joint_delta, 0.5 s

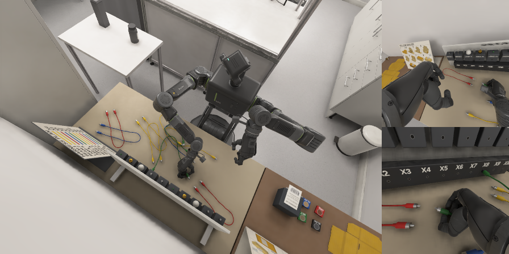R joints 109 14 -113 97 -135 67 -35, 602 32 -3, 29 45 -85, 84 -55 0, 12, tips 18 28 106, 18 67 108, 7 44 74, -10 40 66, -21 39 59. L joints 144 44 -88 108 -89 102 -79, 468 176 325, 16 -23 -96, -82 -57 0, 19, tips 17 -23 106, 17 -70 107, 6 -44 74, -10 -40 66, -21 -39 59. Torso joints 174. Base. Camera 820 72 1105, -42 -16 -89, -51 85 9

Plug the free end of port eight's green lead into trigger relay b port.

R500500500500500500500493t500505500i500495500m500500500r500500500l499500500 Lt500500500i500499500m500500500r500500500l500500500 B500500500
